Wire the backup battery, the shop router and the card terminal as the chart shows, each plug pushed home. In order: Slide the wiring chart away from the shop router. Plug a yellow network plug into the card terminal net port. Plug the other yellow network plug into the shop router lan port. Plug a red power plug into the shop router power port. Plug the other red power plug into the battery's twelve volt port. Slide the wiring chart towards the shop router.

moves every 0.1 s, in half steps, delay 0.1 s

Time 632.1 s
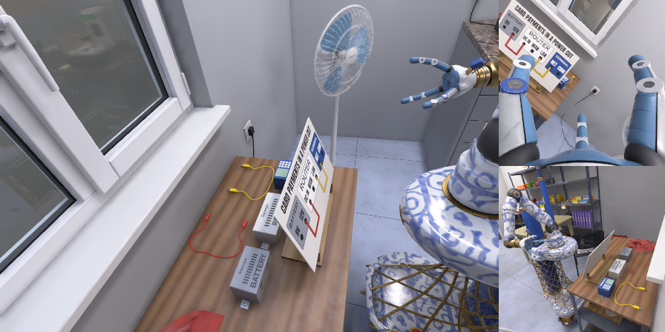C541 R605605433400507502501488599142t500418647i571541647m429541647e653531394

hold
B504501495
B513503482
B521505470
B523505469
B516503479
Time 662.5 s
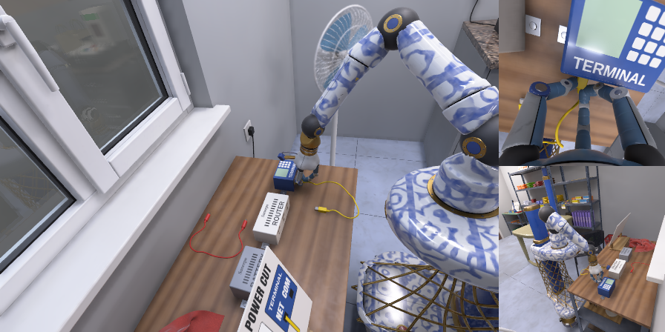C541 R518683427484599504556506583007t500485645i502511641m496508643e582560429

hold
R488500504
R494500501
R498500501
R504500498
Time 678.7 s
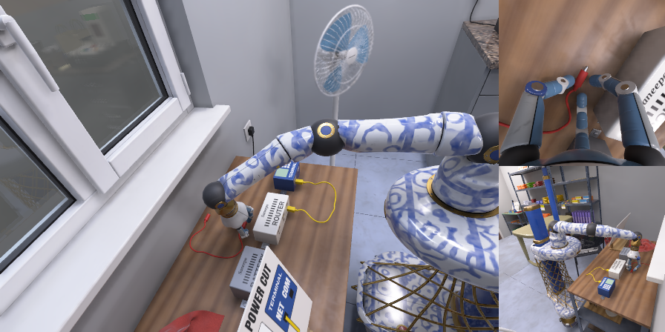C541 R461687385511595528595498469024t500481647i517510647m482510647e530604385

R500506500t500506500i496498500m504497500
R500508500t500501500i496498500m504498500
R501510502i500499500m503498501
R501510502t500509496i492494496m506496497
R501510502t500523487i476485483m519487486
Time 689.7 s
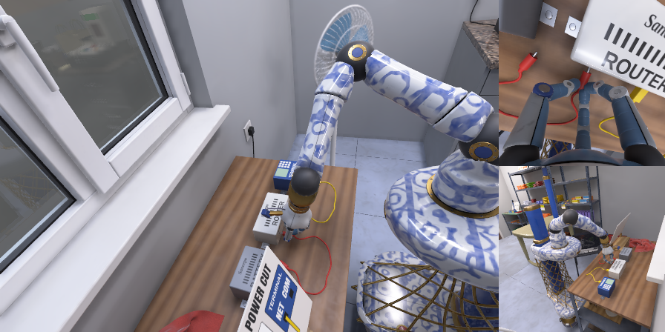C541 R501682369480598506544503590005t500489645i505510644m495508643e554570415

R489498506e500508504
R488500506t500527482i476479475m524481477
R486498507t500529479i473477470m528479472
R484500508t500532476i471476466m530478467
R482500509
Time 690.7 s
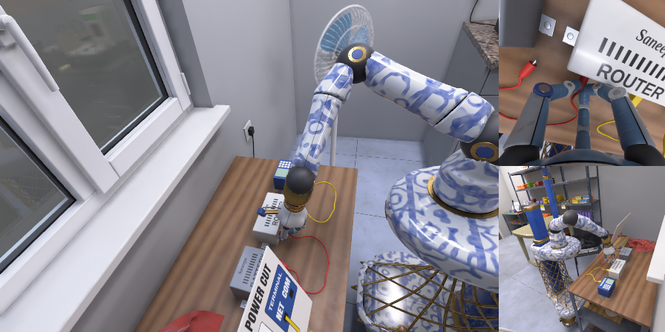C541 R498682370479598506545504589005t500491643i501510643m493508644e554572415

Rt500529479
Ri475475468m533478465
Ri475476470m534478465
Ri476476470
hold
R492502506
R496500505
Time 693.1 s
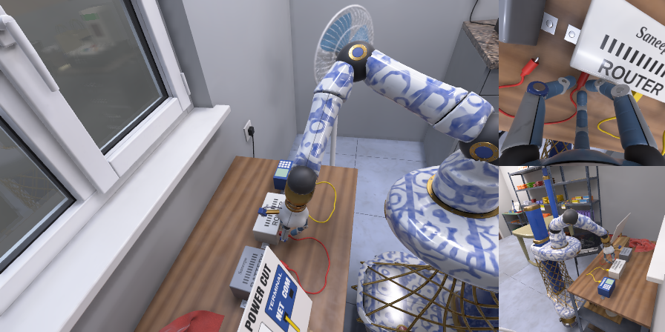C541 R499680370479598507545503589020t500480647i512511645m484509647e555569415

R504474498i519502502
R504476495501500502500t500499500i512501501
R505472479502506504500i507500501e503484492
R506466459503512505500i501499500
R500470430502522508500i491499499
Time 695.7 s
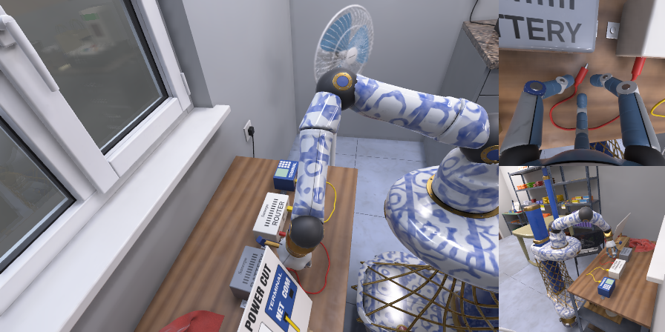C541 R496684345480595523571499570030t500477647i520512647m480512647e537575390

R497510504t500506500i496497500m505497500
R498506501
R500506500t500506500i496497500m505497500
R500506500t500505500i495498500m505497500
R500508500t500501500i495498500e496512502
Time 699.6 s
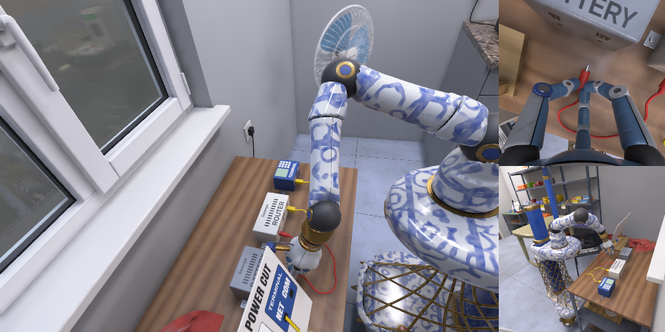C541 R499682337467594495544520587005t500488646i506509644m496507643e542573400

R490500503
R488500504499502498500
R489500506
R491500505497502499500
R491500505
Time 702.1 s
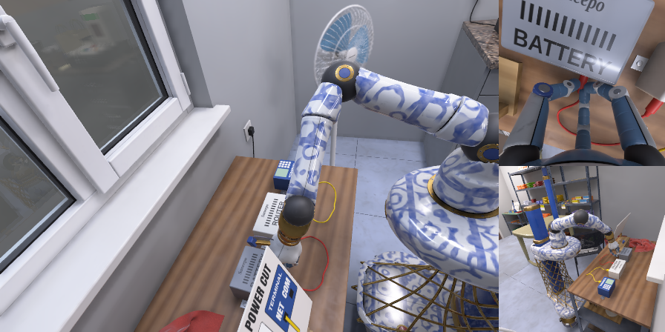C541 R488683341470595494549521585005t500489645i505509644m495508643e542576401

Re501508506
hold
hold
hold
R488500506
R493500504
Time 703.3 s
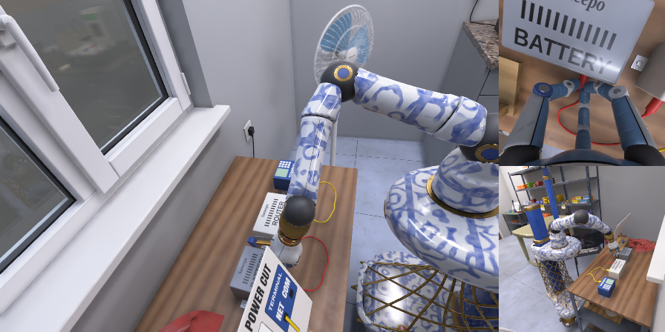C541 R488683341470595494548520585005t500489645i505509644m496508643e542576402

R501500497
hold
Rt500524485
Rt500527482i474479474m525480475
Rt500530479i471477469m528479470
Rt500532476i469476465m531477466
Rt500518490i482486485m518487485
Rt500499500i499500500m500500501
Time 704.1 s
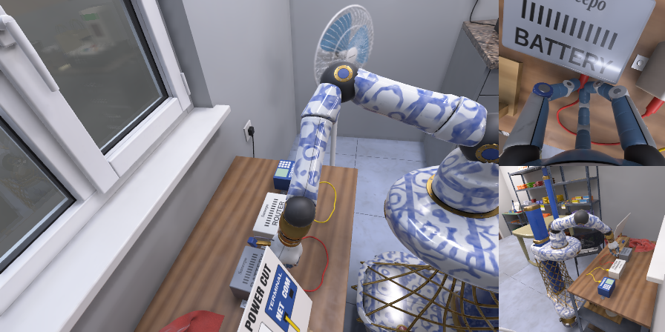C541 R488683340470595494549520585005t500489645i505509644m496508643e541576401

Ri501500500m499500500
Rt500498500i501501500m499500500
Rt500498499i501501499m498500499
Rt500498500
Rt500499500m498500500
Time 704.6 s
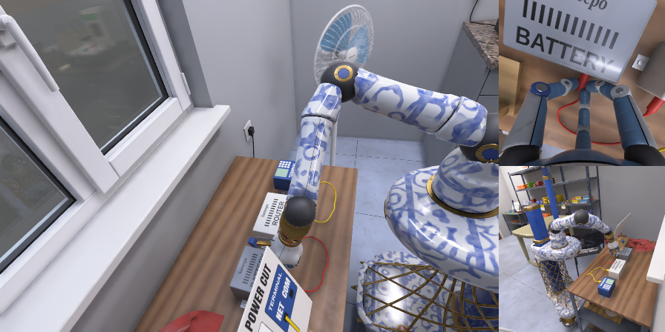C541 R489683340470595494548520585010t500485645i508511645m494509644e542576401

Rt500501500
R502498499t500501500
R504494498
R506486499t500494501i507502501m490503502
R508476498t500493501i509501502m486503503
R510474497t500494501i509500502m490502502
R507476496498500501500t500497500
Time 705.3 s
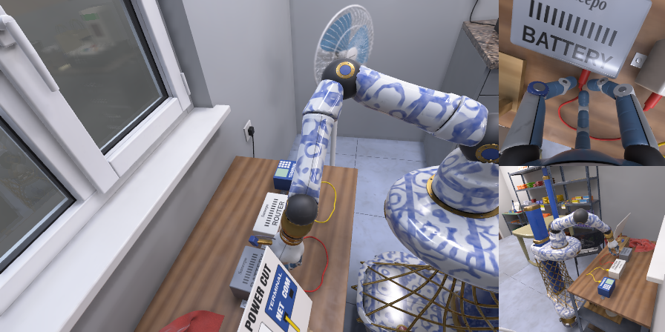C541 R490680340470595494548520585021t500481646i513512645m486511645e543573401

R509470500500496504500t500498500
R514454506505488509500i502500500
R517434516511478512500e538446512
R516420526517464516500e550432514
R516412535524454519500e565422511
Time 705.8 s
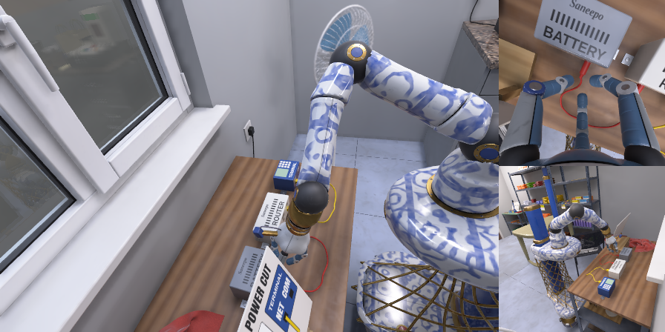C541 R493669341465593494539520590029t500477646i519511646m481512646e548564403

R518408538525450521500e577418509
R515410533522448520500e584424510
R508414523518446518500e584436510
R499420503508444511500e573460518
R488426477496442505500e548500540
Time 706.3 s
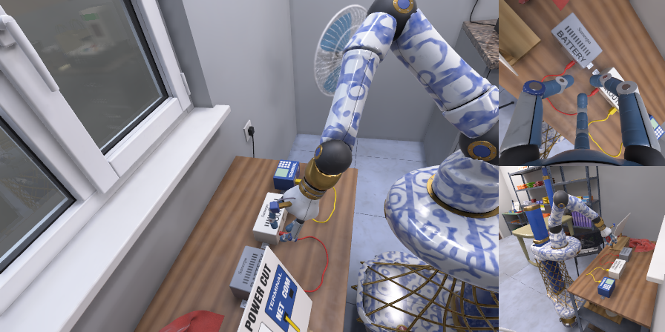C541 R496645349450586493492504600029t500477646i520511646m481512646e569544406

R476428458487442500500e513548568
R468430447480440497500e481592580
R468432442479440495500e455614569
R469434440478440496500
R470436439477440494500
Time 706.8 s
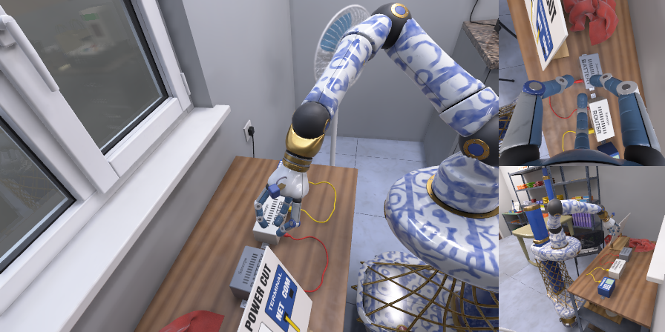C541 R491626338462584460443512581029t500477646i520511646m481512646e570557421

R472440442478442493500
R477450451482452496500
R485468467487470498500
R493484481492484497500
R494492489496490497500
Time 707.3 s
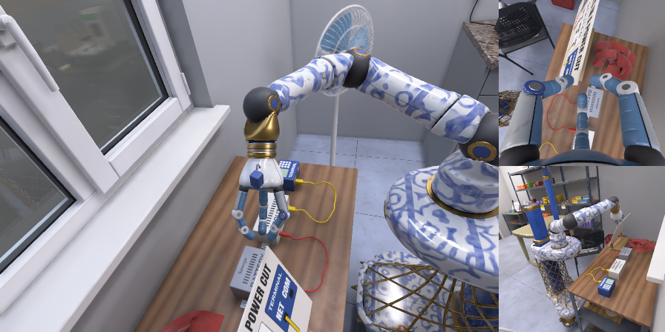C541 R486611324489577437415525545029t500477646i520511646m481512646e553576418

R496494493
hold
R500498500498500501500
hold
hold
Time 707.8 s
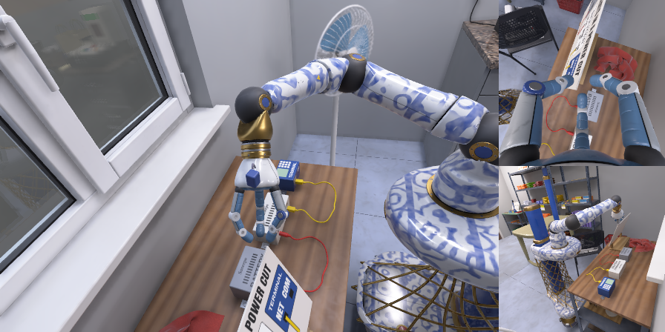C541 R485610322492575435413527541029t500477646i520511646m481512646e551578416

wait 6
R501508493
R503520485500498500500
R504532473
R502542465
R500544462
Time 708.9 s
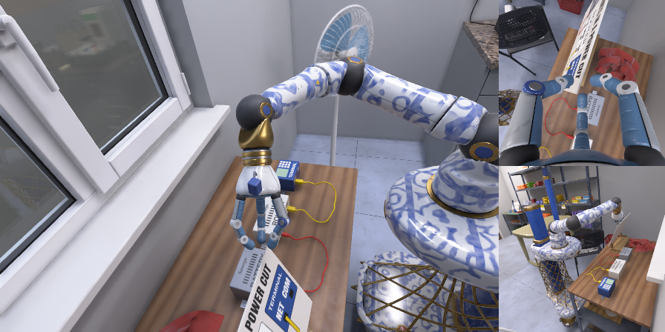C541 R486614319493575434412527540029t500477646i520511646m481512646e550580415

R498542462t500502500i498499500m500498501
R498538465t500504500i496498500m498499500
R498534470t500504500m499500500
R497526477t500504500i496498500
R499518485t500504500i496498500
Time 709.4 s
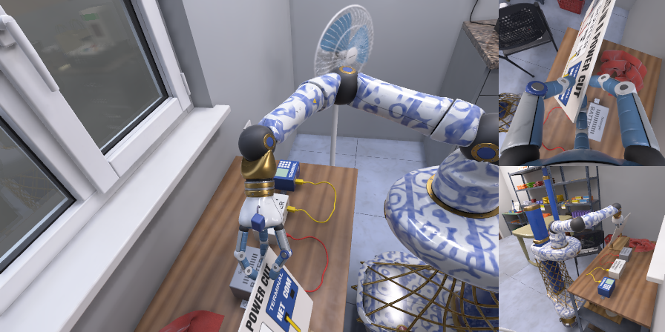C541 R485625310493575434412527540025t500481646i517510646m480511646e545584411

R501510493t500504500i496498500
R501504497t500504500i496497500
Rt500504500i496497500
Rt500504500i496497500
Rt500504500i496497500
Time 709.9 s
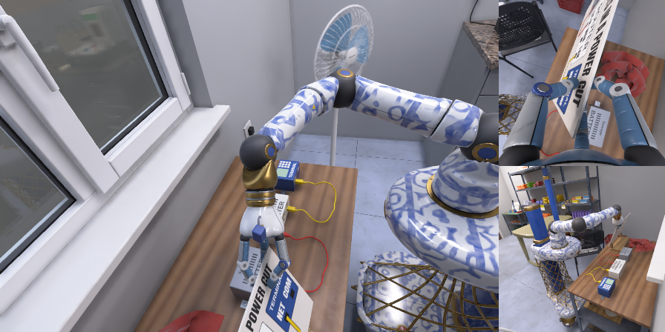C541 R485627307493575434412527540017t500487646i511507647m480512646e544585410

Rt500499500i495497500
Rt500499500i495497500
Rt500501499i498498498
Rt500512495i487491491m512493495
Rt500521488i477485480m524486486
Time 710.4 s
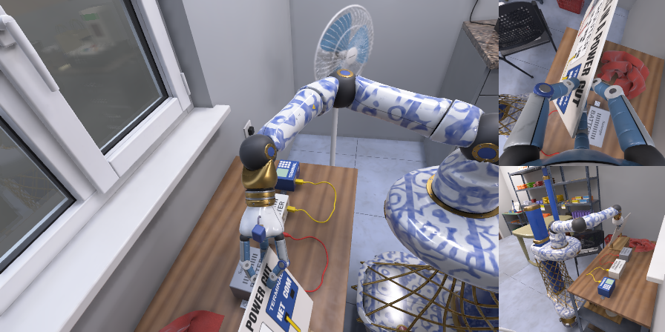C541 R485627308493575434412527540013t500488647i507505647m481511646e544585410

Rt500526483i471481473m529483479
Ri476481476m520488485
Ri476481476m520487485
Rt500523485
hold
R499496503
hold
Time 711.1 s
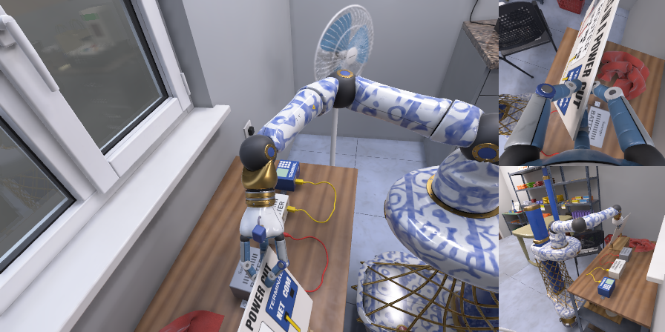C541 R485627308493575434412527540001t500492645i501506644m491506642e544585410

hold
R500498500
hold
R502498504
R506498511
R509498522
R512498532
R517498545
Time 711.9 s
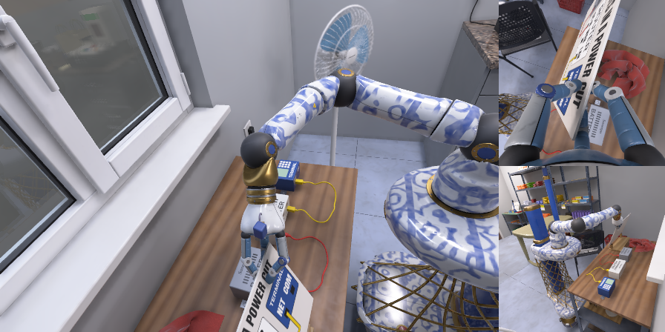C541 R486627310493575434412527540001t500492645i501506644m491506642e545585412

R522498556
R527498565
R526498568
R527498569
R527498569
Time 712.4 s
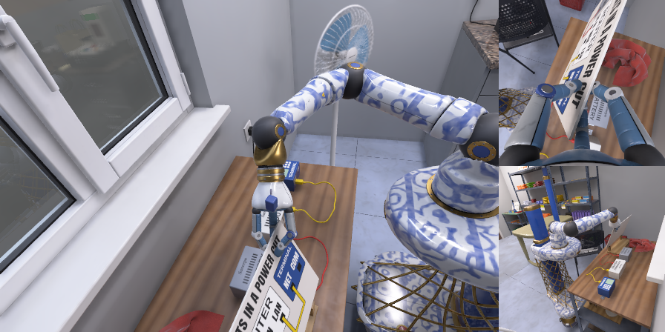C541 R492627327492575434412527540001t500492645i501506644m491506642e558587425

R527498569t500523485i477480477m520488485
R527498569
R527498569
R528500571
R527500569
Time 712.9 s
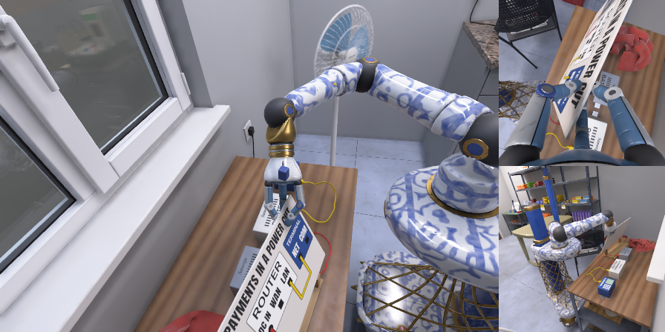C541 R499627345492575434412527540000t500492645i501506644m491505642e571590436

R525498566
R523498558
R519498549
R515498537
R511498526
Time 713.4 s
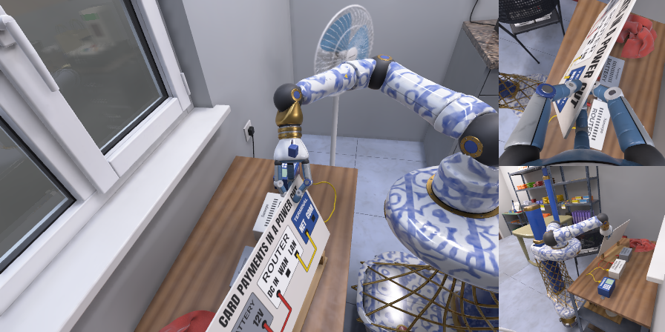C541 R505627361493575434413527540000t500492645i501506644m491505642e582592441

R506498515i478479477
hold
hold
hold
R503498505500498500500
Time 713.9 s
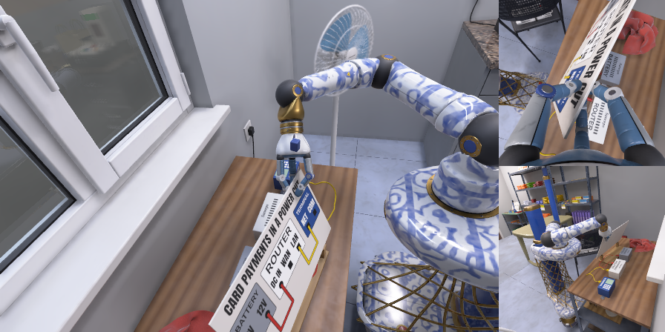C541 R506627364493575434412527540000t500492645i501506644m491505642e583592441

R504500512500494500500
R507498521500492500500
R509498529500490500500
R513498538500488500500
R517498545500486500500
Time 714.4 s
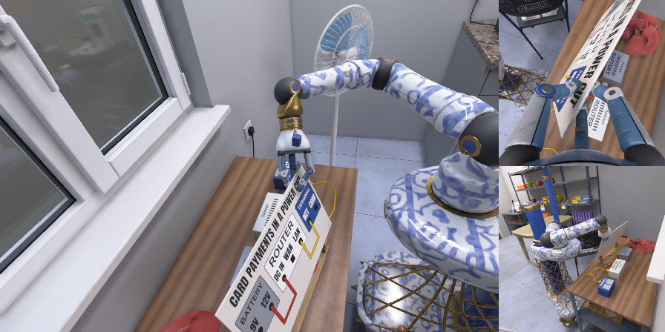C541 R508628369497575434410527534000t500492645i501505644m491505642e584594442

R519498553502486499500
R520500560502488499500t499524484i479478477
R522500563500492500500
R524498564
R525498566502496499500
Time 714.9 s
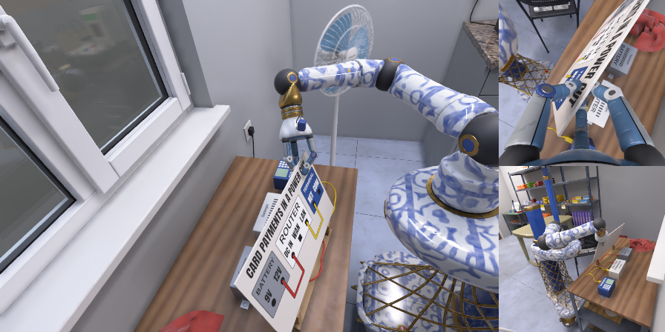C541 R514628384503575434407527526000t500492645i500506644m490504642e589596444

R524500567
R524500567
R524498568502498499500
R524500568
R524500567t499524484i480477478
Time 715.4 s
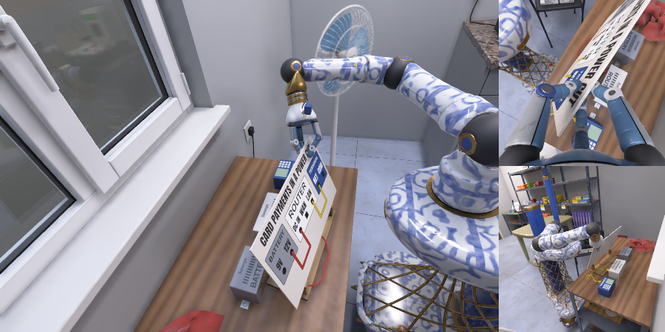C541 R520628402504575434407526524000t500492645i500505644m490504642e597597446

R524500564502498499500
R523500562
R520500555
R516500544500498500500
R511500530
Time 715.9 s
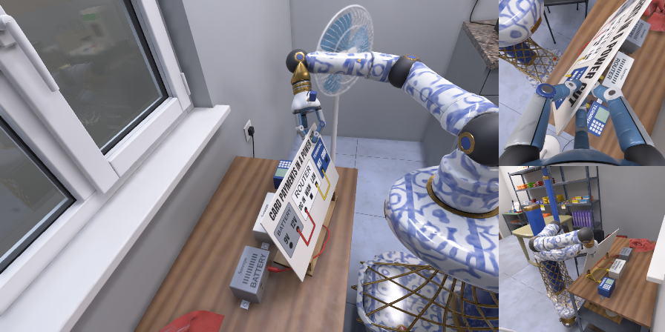C541 R526628418505575434406526523000t500491645i500505644m491504642e602597446

R506500520502498499500
R503500510t499525483
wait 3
Rt499513492i488489490m511494493
Rt500501500i499500500m501500500
Rt500499500i501500500m499500500
Rt500499500i501500500m499501500
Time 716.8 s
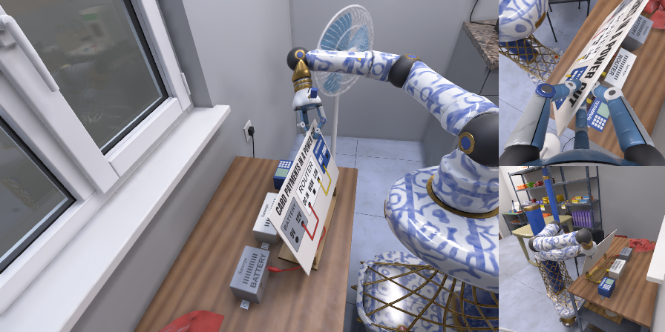C541 R527628421505575435406526523002t500490646i501506645m490505642e602597446

Rt500499499i502500499m499501499
Rt500498499i502500499m498501500
Rt500490499i514505500m491506502
Rt500483500i524509501m484510504
Rt500481501i531512501m480512504
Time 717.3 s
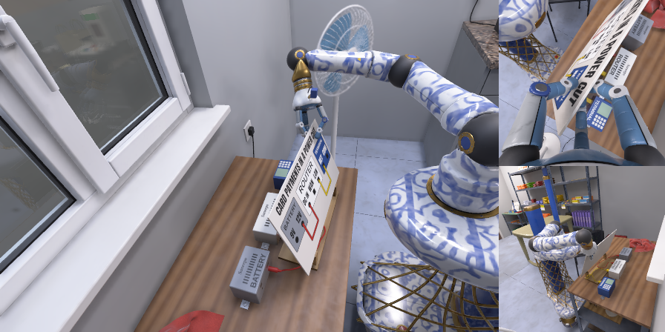C541 R527628421506576435406526523025t500479645i514511645m481510644e602597446

Rt500482501i522510501m480512502
Rt500483501i516508501m481512501
Rt500483500i512507501m482511500
Rt500486500i510506501m487508500
Rt500492500m494504500
